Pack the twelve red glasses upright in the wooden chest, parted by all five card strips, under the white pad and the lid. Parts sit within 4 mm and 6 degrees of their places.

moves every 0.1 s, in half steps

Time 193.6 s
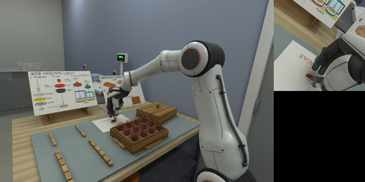C513 R468591461500600500437500578013t522549677i534584678m509583678r486557594l470556584e549497356

R502520499t500503500i500498500m500498500
R501524497t500505500i500496500m500495500
R503522497t500505500i500495500
R503514497t500505500i500495500m500495500
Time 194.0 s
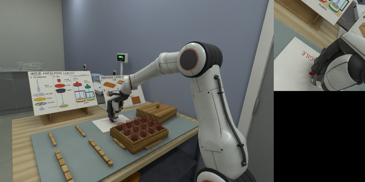C513 R469596461500600500437500578004t522554677i534579678m509579678r486557594l470556584e548498357

Rt500505500i500495500m500495500
Rt499500500i500495500m500495500
Rt500504498i499499499m499499499r500500499
R502496499t501509497i499498499m499498498r500501496l501500498
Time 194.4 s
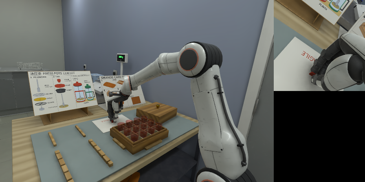C513 R469597461500600500437500578001t522554677i534576678m509576678r486557594l470556584e548498357

R502484499t501515495i499497498m499496497r500500496l501501496
R502466499t501513496i499495498r500500496
R507442495i498494498m500494497r500500496l501501496
R514424487r500501496l501501497
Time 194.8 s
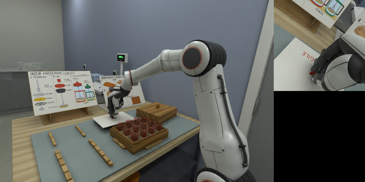C513 R469588460499600500437499578000t522556676i533577678m509576678r486557588l470557579e549497355

R527420477r500501496l500501497
R538428466r500501496l500501497
R554444453
R568462440499498498500r500501496l500501497
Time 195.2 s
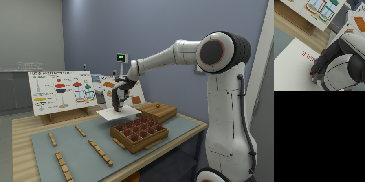C513 R479574452499600501437499578000t522556676i533577678m509576678r486558583l469559575e557493344

R578478434499496498500
R581492430497496499500r500501497l500501497
R583498429
R582500428497498499500r499502499
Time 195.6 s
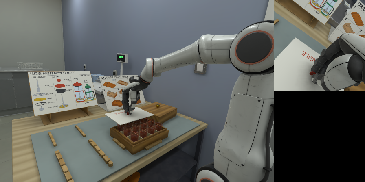C513 R496572437499600501436498577000t522556676i533577678m509576678r486559580l469560572e568491326

R577500432499496498500
R570502439
R551504456497498497500
R532506473
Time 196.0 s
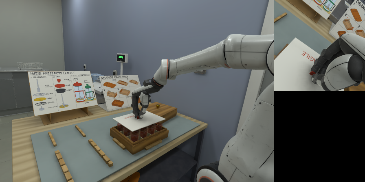C513 R509572425499600502434498575000t522556676i533577678m509576678r486560580l469560572e575493309

R515506489
hold
hold
hold
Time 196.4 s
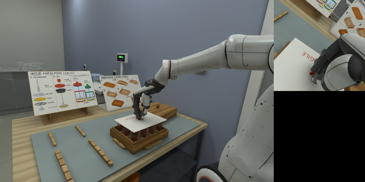C513 R510573424500600501434499575000t522556676i533577678m509576678r486560580l469560572e575493308

R501506497501498502500
R501514497502496506500
R502516499503496507500
R502514499503498507500
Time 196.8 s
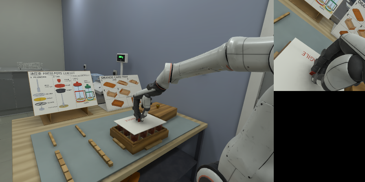C513 R510576424496600502432495573000t522556676i533577678m509576678r486560580l469560572e575494307

R502514499
R502512499
hold
hold
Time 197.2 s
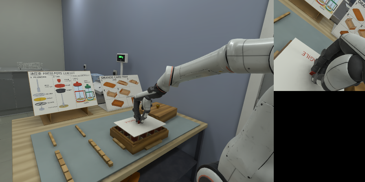C513 R510578424495600503432494573000t522556676i533577678m509576678r486560580l469560572e575494307

hold
R500500500t500506498i500497499m500497499
Rt499500500i500499500m500499500
Rt500499500i500501500m500501500
Rt500499500i499502500m500502500
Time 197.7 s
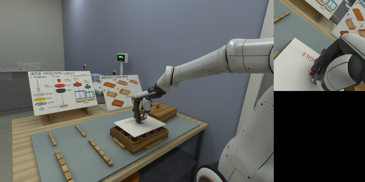C513 R510578424495600503432494573002t521554677i533578678m509578678r486560580l469560572e575494307

Rt500499500i500503500m500503500
Rt500498500i500503500m500503500
Rt500496500i500504500m500504500r500499502l501497503
Rm500504500r500497509l500498504
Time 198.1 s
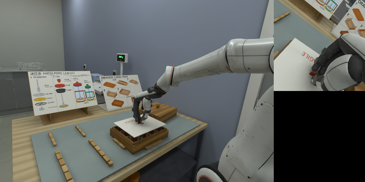C513 R510578424495600503432494573009t521551677i533582678m509582678r486559581l469558574e575494307

Rl501497508
Rt500499500i501501500r500499504l501499505
Rr500500503
Rr500500503l500500502
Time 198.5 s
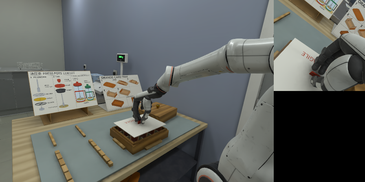C513 R510578424495600503432494573012t521550677i534583678m509584678r486557589l469556580e575494307

Rl500500502
Rr500500503l500500502
Rr500500503l501500502
R500490500l501500502
R500476500
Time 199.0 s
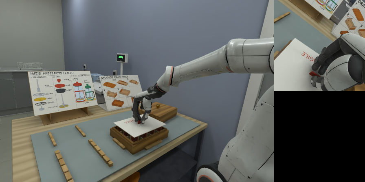C513 R510577424495600503432494574012t521550677i534584678m509584678r486557593l470556583e575494307

R502454504l501499501
R506434508
R512424523t500494500i500505500m500505500
R521430543t500489500i500510500m500510500
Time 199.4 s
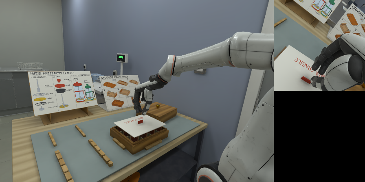C513 R511564426494600503433494574015t521548677i534585678m509585678r486557594l470555584e574494306

R528448566
R536470584499500498500
R543488595498502496500
R545498598
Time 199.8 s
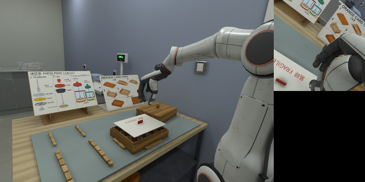C513 R519556444496600502433496574033t521539677i534593678m509594678r486557594l470555584e569491320

R545500598
R546500596501502497500
R546500596501502497500
R545500598501502497500
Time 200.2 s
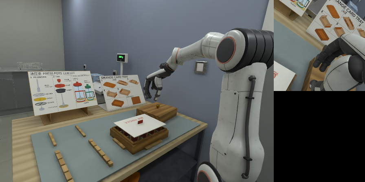C513 R529556465497600501433497574033t521539677i534593678m509594678r486557594l470555584e566492341

R545500598
R546500596501500497500
R545510594501502497500
R541524591501502497500
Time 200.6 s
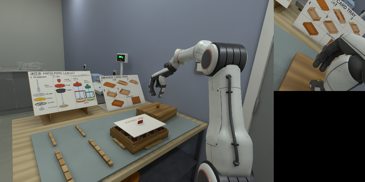C513 R539557487499600500434499575033t521539677i534593678m509594678r486557594l470555584e567498362

R535546576
R525568552
R512568528
R504550509
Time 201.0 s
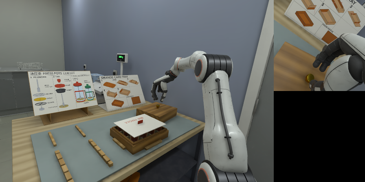C513 R545570500499600499434500575033t521539677i534594678m509594678r486557594l470555584e569505375

R502528499
hold
R498500496
hold
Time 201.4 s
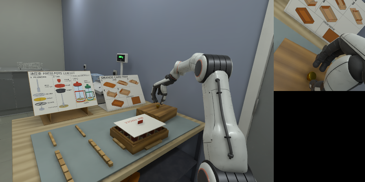C513 R545574500500600500434499575033t521539677i534594678m509594678r486557594l470555584e569504375

hold
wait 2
R500496496
hold
hold
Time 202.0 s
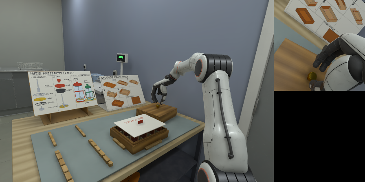C513 R545574500500600500434499575033t521539677i534594678m509594678r486557594l470555584e569504375

hold
R499506498
R499516498
R499526498
R500528496t500503500i500496500m500497500
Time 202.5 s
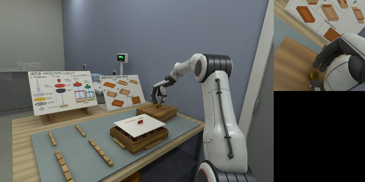C513 R545577500500600500434499575033t521539677i534594678m509594678r486557594l470555584e568504375

R500526496t501505499i499497499m500498499
R501518497t501517496i499492498m499492497r500500497l500501498
R499510498t500501500i500499500m500499500r500499500l500500501
Rt501509498i499495499m500495499r500500498l500500499
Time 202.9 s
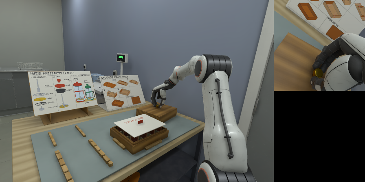C513 R545582500500600500434499575020t522547675i533588677m509589677r486557592l470556583e569505376

Rt502519494i498490497m500491497r500500496l501500496
Rt503529489i498486495m499486494l501501496
Rt503531488i498485495m499486494r500500496l501501496
R501498497t503532487i498483494m499484493r500501496l501501497
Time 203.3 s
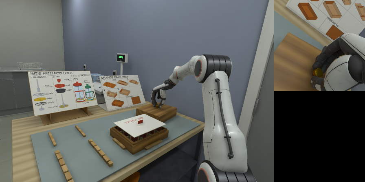C513 R545582500500600500434499575016t522549675i533587677m509587676r486557588l470556580e569505376

Rt503532487i497482494r500501496l501501497
Rt503532487r500501496l500501497
Rr500501496l500501497
hold
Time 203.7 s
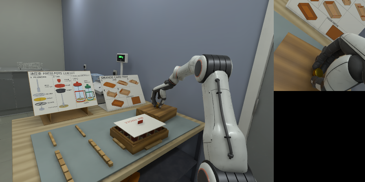C513 R545582500499600501434499575016t522549675i533586677m508587676r486558583l470558575e569505376

Rr499501497l500501497
R499490498
R499480498r499502498
R498464496
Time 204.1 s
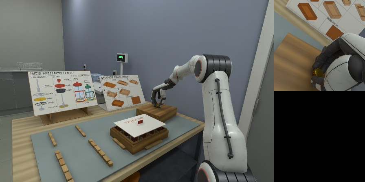C513 R545581500500600500434500575016t522549675i533586677m508587676r486559580l469559573e568505376

R499450494
R497436488
R493426483
R487422471
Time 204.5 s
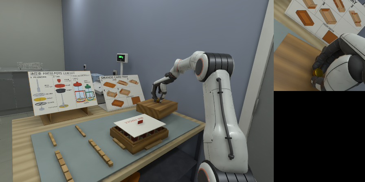C513 R544569498500600501434499575016t522549675i533586677m508587676r485560580l469559572e568503373

R482428458
R475438441499502498500
R468450431499504498500
R464464417500506500500
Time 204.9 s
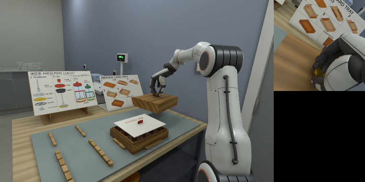C513 R539556486500600501435500576016t522549675i533586677m508587676r485560580l469559572e566497361

R461478410498506501500
R460488406498504501500
R458494407498504501500
R459496404498504501500
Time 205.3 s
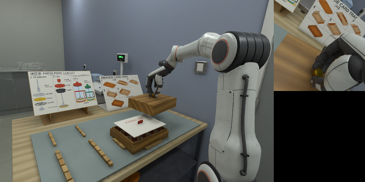C513 R530554467500600501439499579016t522549675i533586677m508587676r485560580l469559572e566492340

R460496406497504499500
R460496406497504499500
R458496407500504500500
R459496409498504501500
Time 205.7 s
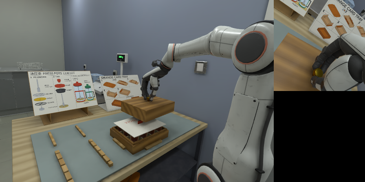C513 R520554446500600501442499581016t522549675i533586677m508587676r485560580l469559572e569491321

R462496412498504501500
R466496421
R471498432497502499500
R476508449497502499500
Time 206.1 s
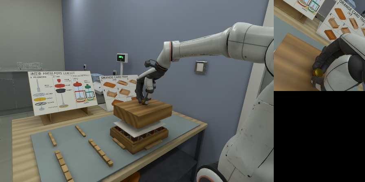C513 R513554428500600501444499583016t522549675i533586677m508587676r485560580l469559572e575493308

R483518466
R493520483498500501500
R499516494
hold
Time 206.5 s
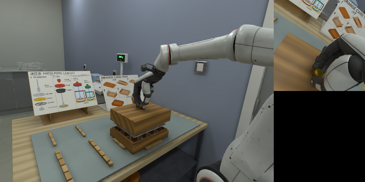C513 R510558424500600501444500583016t522549675i533586677m508587676r485560580l469559572e578494305

hold
R500496500
hold
R500498500
R503500501501500502500
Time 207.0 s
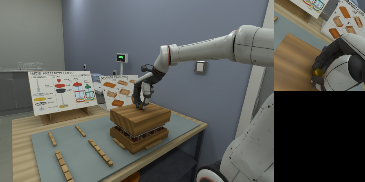C513 R510558424500600500444500583016t522549675i533586677m508587676r485560580l469559572e577494306

R502504499502500504500
R502508499
R502512499
R502516499
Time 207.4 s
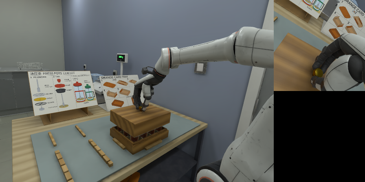C513 R511561424499600501444498583016t522549675i533586677m508587676r485560580l469559572e578495305

R500518500
R500520500
R500520500
R502516499
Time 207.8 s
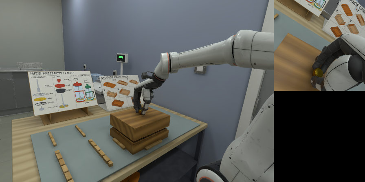C513 R510566424498600501444498583016t522549675i533586677m508587676r485560580l469559572e577494305

R502512499
hold
R500498500
hold
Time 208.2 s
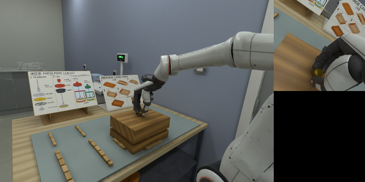C513 R511568424498600501444498583016t522549675i533586677m508587676r485560580l469559572e577494305

Rt502532487r500502499
hold
hold
R501498502
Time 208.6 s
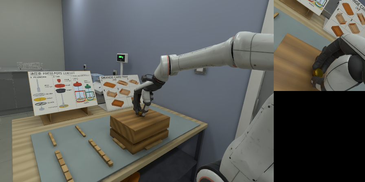C513 R511568424498600501444498583016t521549675i533586677m508587676r486561579l469559572e577494305

hold
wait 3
R502498499
R502498499500502500500
R500498500
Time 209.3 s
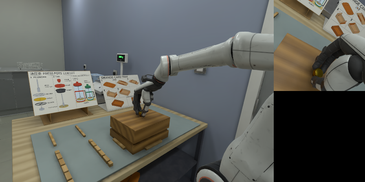C513 R511568424498600501445498583016t521549675i533586677m508587676r486561579l469559572e577494305

R500498500500502500500
hold
R502498499500502500500
R502500499
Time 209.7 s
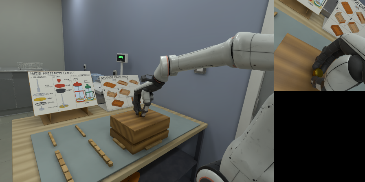C513 R511568424499600501446499584016t521549675i533586677m508587676r486561579l469559572e577494305

R500502500
R500504500
R500508500
R502508499
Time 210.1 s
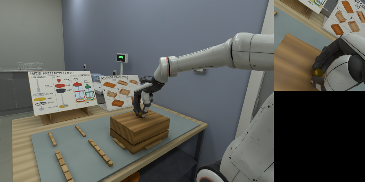C513 R511570424499600501446499584016t521549675i533586677m508587676r486561579l469559572e577494306

R502508499
R502506499
R500506500
R500506500
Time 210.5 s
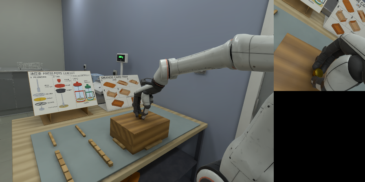C513 R511572424498600501446498584016t521549675i533586677m508587676r486561579l469559572e577494306

hold
R502506499500500500500
hold
hold
R500502500t502525491i498487496m500488495
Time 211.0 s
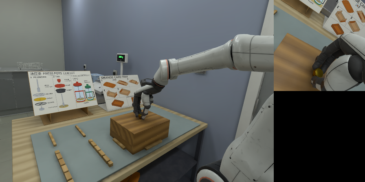C513 R511572424498600502446498584016t521549675i533586677m508587676r486561579l469559572e577494305

R500498500t501509498i499496499m500496499
Rt500499500i500501500m500501500
R502498499t500499500i500501500m500501500
Rt500499500i500502500m500502500
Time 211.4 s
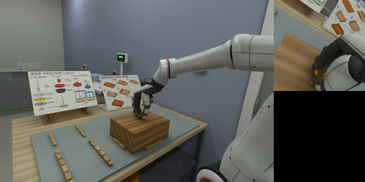C513 R511571424498600501446498584020t521547675i534588678m508589677r486561579l469559572e577494306

Rt500498500i500502500m500502500
Rt500496499i500503499m500503499
Ri500503499m500503499
Rt500497500i500502500m500502500r500499502l500499502
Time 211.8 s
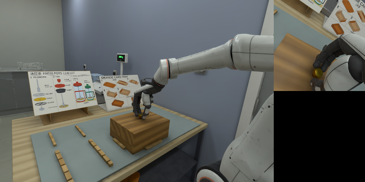C513 R511571424498600501446498584027t521543675i534592677m508592676r486561579l469559572e577494305

Rt500497501i500502501m500501501r500498506l500498505
Rt500497502r500495507
Rm500501501r500498508l501498507
Rt500498501l501500505
